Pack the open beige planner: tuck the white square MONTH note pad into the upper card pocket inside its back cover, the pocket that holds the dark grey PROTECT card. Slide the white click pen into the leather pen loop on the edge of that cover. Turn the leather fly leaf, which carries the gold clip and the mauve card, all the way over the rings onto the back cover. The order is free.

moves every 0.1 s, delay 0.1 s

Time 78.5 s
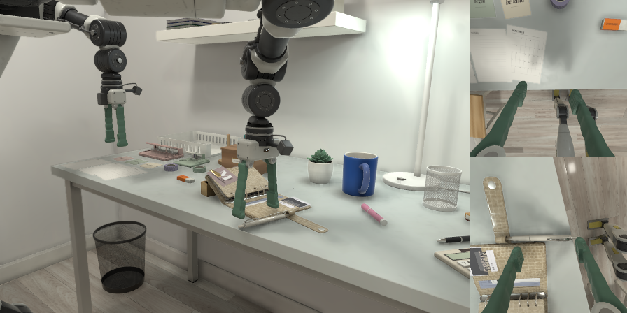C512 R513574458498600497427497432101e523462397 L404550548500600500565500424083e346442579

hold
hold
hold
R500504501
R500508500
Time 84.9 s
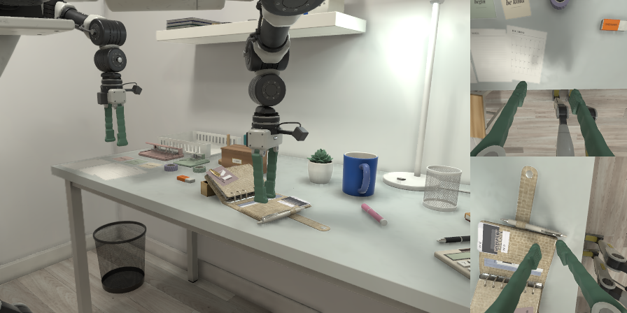C512 R518568466501600497453498412030e522457404 L404550548500600500565500424083e346442579

R494485534499483493500
R493487533499483493500
R493486533499483493497
R493486533499483493500
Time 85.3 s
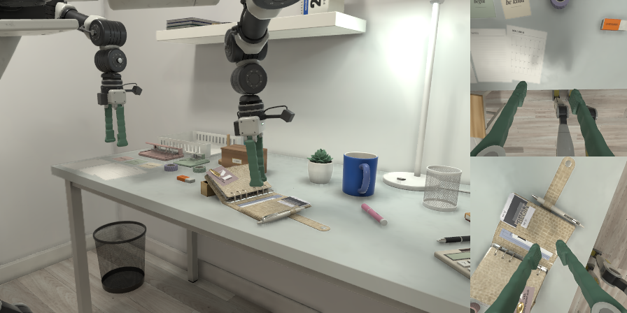C512 R515562480512599497477500403030e518452418 L404550548500600500565500424083e346443579

R493486533499483493500
R493487532500483493500
R493490530500484493500
R496494518500490496500
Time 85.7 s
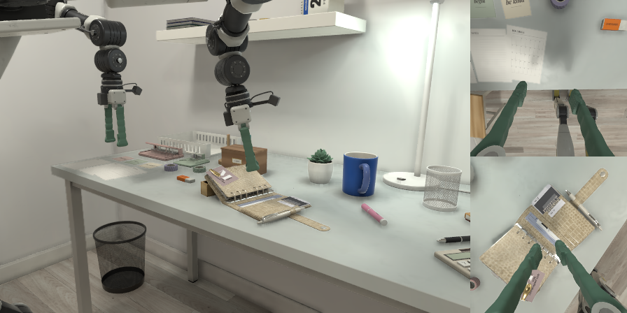C512 R512556494523597500502500400027e511448431 L404550548500600500565500424083e346443579

R499498506e500508502
Re504513496
R500501502500499499500
R496497513499493496500e490494515
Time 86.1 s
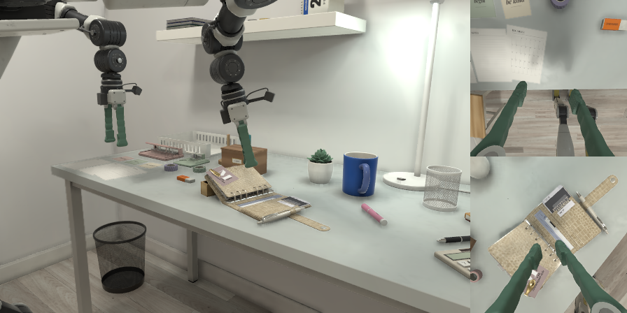C512 R512555497525597502508500400027e510449434 L404550548500600500565500424083e346443579

R492495524498487493500e480486528
R491495529497485491500e475487532
R492497529497484491500
R492499527497484491500 L500500500
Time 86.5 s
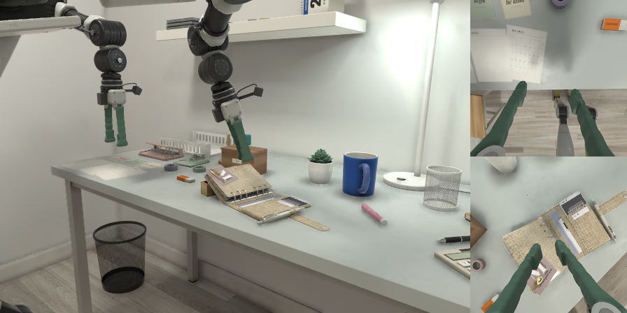C512 R509553508535594504526494404027e503446443 L404550548500600500565500424083e346442579

R492500527497485491500
R491499527497485490500
R490498528497484491500
R491498527497484491500e480505518
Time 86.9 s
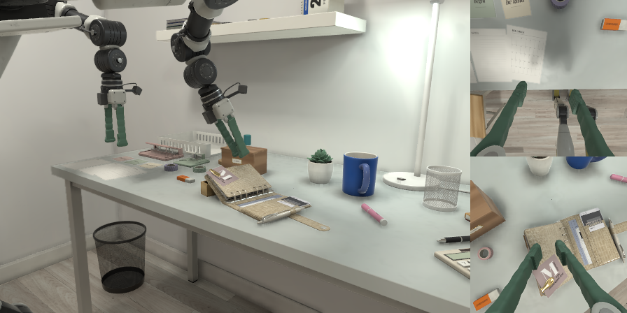C512 R505553520546588509547484413027e492446455 L404550548500600500565500424083e346442579

R493501523498486492500e485510514
R496507514499492495500e491513509
R499510505e496509504
R500508500e500507501
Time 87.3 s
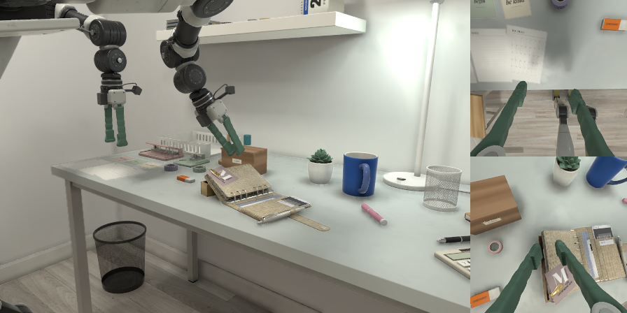C512 R502554528552584514558477422027e485449461 L404550548500600500565500424083e346443579

R500503500e501501499
hold
hold
hold
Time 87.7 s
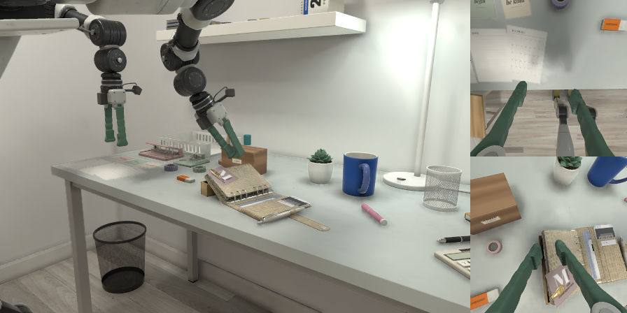C512 R502555528552584514558477422027e485450461 L404550548500600500565500424083e346442579

Re503505498
Re505510497
Re506512496
R501503500499500499500
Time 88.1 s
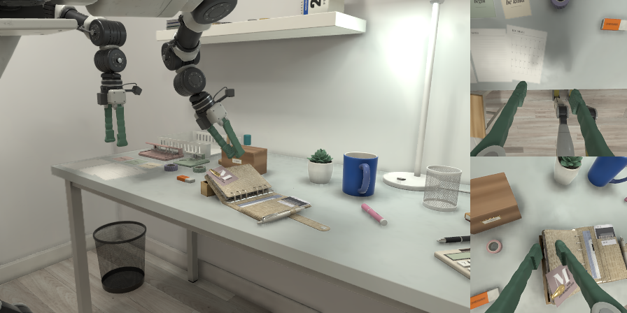C512 R502556528552584514558477422027e486452461 L404550548500600500565500424083e346443579

R501509500497500498500
R499514501496500497500
R499513501496500497500
R499510501497500497500
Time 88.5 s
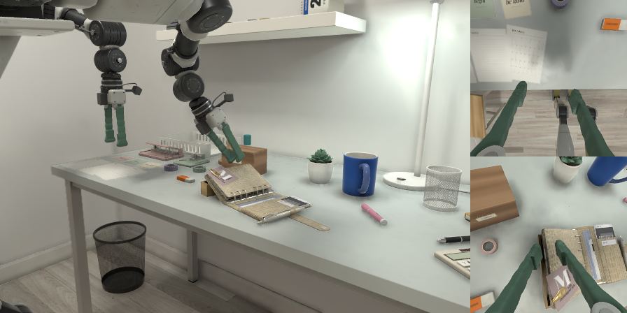C512 R502560528554583510558472423027e484457463 L404550548500600500565500424083e346443579

R500507500
R501504498499500499500
R502502497e498497502
R502502497499500499500e497496502
